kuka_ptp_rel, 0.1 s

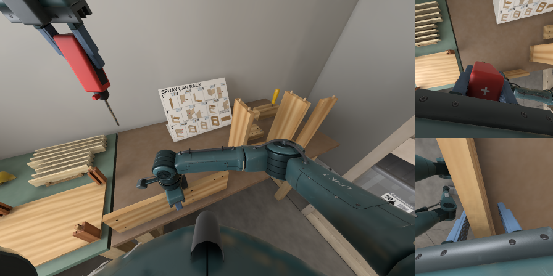R joints 68 -4 -94 88 68 -87 -20, 340 110 63, 0 0 -100, 92 39 0, 52. L joints 140 49 -105 94 -67 101 -136, 447 263 492, 26 0 -97, 1 -100 0, 42. Torso joints 414. Base. Head 0 42. Camera 113 0 569, 74 0 -67, 0 -100 0

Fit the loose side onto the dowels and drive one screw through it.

R: PTP_REL {A1 0.01, A2 -0.05, A3 -0.01, A4 -0.08, A5 0.00, A6 -0.02, A7 -0.03}
R: GRIP(12.2)
L: GRIP(31.9)
